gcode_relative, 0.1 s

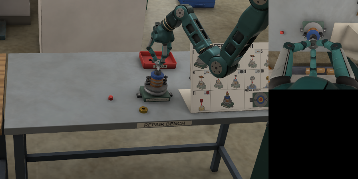R 477 -40 188, 0 0 -100, -96 -29 0, 23, tips 0 -18 150, 17 10 152, -19 11 152. Base. Camera -338 1473 1087, 44 -72 -53, -82 -57 9

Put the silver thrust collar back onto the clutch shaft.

G91 G1 X0.1 Y0.2 Z-4.1 A0.0 B0.0 C0.0 S8.3
